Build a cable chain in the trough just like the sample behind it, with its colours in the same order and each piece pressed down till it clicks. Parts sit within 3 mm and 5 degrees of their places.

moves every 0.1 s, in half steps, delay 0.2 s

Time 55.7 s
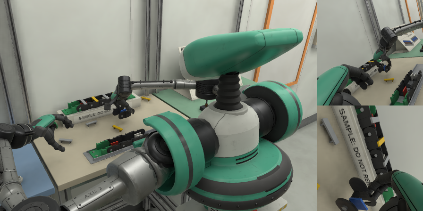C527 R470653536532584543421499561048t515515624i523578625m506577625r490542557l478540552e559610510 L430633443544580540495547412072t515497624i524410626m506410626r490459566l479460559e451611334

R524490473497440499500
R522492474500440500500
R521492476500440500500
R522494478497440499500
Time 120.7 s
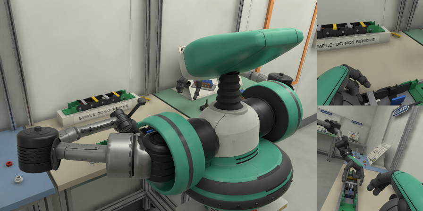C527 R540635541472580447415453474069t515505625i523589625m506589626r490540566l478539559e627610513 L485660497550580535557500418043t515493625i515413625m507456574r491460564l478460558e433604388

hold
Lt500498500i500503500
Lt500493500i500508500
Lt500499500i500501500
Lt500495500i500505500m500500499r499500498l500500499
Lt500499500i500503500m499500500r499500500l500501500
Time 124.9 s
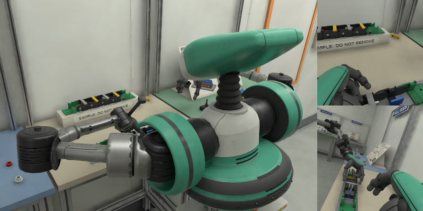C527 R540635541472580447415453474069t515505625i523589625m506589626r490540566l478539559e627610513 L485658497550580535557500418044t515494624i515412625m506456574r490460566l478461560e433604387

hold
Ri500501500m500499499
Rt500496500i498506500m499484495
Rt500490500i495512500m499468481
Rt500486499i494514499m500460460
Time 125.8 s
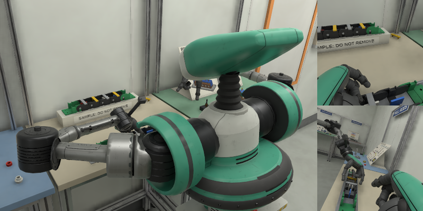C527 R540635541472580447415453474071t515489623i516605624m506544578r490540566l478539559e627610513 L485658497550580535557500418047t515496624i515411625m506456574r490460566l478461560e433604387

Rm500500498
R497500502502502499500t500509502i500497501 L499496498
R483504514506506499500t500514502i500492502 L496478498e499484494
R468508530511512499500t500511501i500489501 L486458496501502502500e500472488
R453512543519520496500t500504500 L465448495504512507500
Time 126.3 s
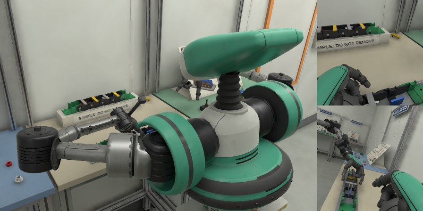C527 R540635541472580448415454475069t515490623i515605624m506544574r490540566l478539559e627610513 L485658497550580535557500418047t515496624i515411625m506456574r490460566l478461560e433604387

R445514550524526493500t500503500i500496500 L445450492509524511500
R443514549527530491500t500501500 L438458492512532514500
R446514547529532490500t500509500i500491501m500500499r500500499l501500499 L439464491513534515500e505472465
R449514543529532490500t500501500i500499500m500499500r500500501l501500500 L440470493513536515500
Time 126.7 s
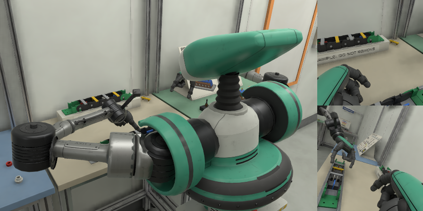C527 R529638552468588464410460482052t515502625i515593625m506544574r490540566l478539559e621610516 L477648495549581532547506412047t515496624i515411625m506456574r490460566l478461560e433597379

R454514540528532489500t501511500i501489500m500500498r500500499l500500499 L443474493515534514500
R456514539528532489500t500497499i500502499m500500501r500500501l500500501 L447482491516534512500
R449514540529532486500m500500501 L444482491519538512500e498546485
R443516542529536481500e467472510 L438480489521542513500
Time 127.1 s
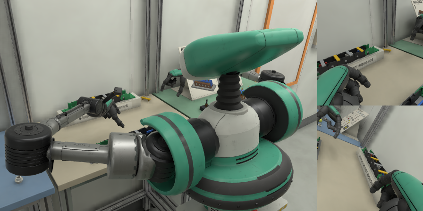C527 R519642562471595489405470496040t515509625i516585626m506544573r490540565l479539559e619607517 L465642493548583528523519405047t515496624i515411625m506456574r490460566l478461560e433597373

R440520548529540479500t500498500e450464513 L431480489524544509500
R435518551533540477500e434462513 L425476490527546507500
R431526556531540473500e407470511 L426480487526542506500
R426528563528540472500e381474506 L428480491523536503500e498528540
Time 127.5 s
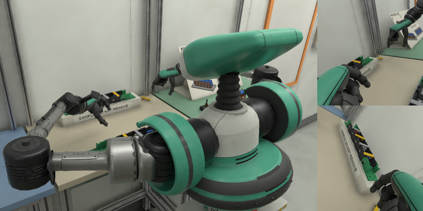C527 R508646572485598515403483516048t515503624i515590625m506543574r490540566l479539560e608601519 L451638491550583525492534406047t515496624i515411625m506456574r490460566l478461560e433605374

R427526562525536474500e368484495 L435480491515526503500e499526539
R437530555520530479500e371500484 L451490491507516500500e502524531
R452530541514520485500 L468494493e501514518
R471530526508512491500
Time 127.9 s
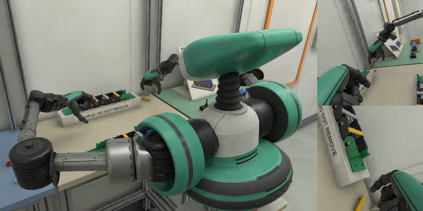C527 R494652585510594532408496539048t515503624i515590625m506543574r490540566l479539560e582599519 L437635489554580525470546416047t515496624i515411625m506456574r490460566l478461560e433610382

R487528514506506494500 L500498500501500502500
R495512507 L503496501
hold
hold
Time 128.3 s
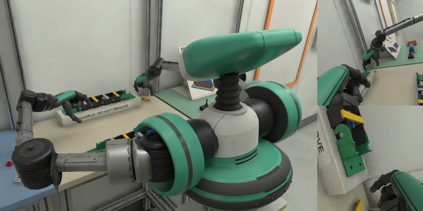C527 R489657591518591536411500546048t515503624i515590625m506543574r490540566l479539560e571602516 L434634488554580525469547417047t515496624i515411625m506456574r490460566l478461560e433611383

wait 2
L500500500
L498500501
hold
L500500500
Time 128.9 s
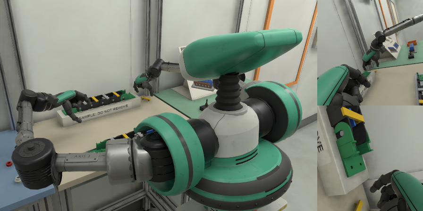C527 R489657591518591537411499546048t515503624i515590625m506543574r490540566l479539560e571602516 L434634488554580525469546417047t515496624i515411625m506456574r490460566l478461560e433611383

hold
hold
R503512505500498500500
R505526513
R506536515501498502500
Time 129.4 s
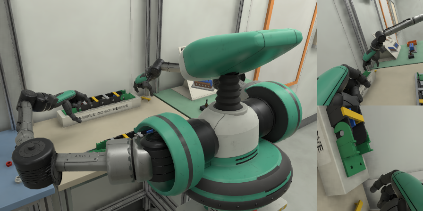C527 R489658591518591537411499545048t515503624i515590625m506543574r490540566l479539560e571602516 L434634488554580525469547417047t515496624i515411625m506456574r490460566l478461560e433611383

R505532513
R507528512
R505520509
R502518503
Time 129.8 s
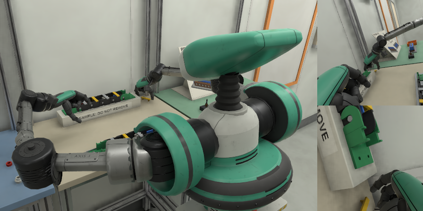C527 R490665594517591537411499545048t515503624i515590625m506543574r490540566l479539560e569607515 L434634488554580525469546417047t515496624i515411625m506456574r490460566l478461560e433611383

R501512502
R500510500
R500506500
hold
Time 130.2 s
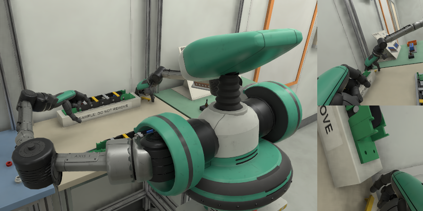C527 R490668595517591537411499545048t515503624i515590625m506543574r490540566l479539560e569608515 L434634488554580525469546417047t515496624i515411625m506456574r490460566l478461560e433611383

R503506501 L501500502
hold
Rt502500501
Rt502500501
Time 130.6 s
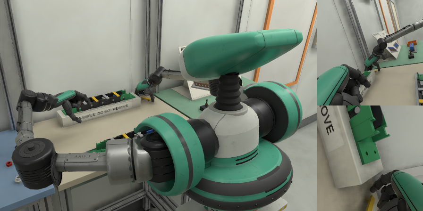C527 R490668594517591537411499545048t514503624i515590625m506543574r490540566l479539560e568609515 L434634488554580525469547417047t515496624i515411625m506456574r490460566l478461560e433611383

R503498501t503500501
R503490501
R503490501
Rt500500499
Rt499500499
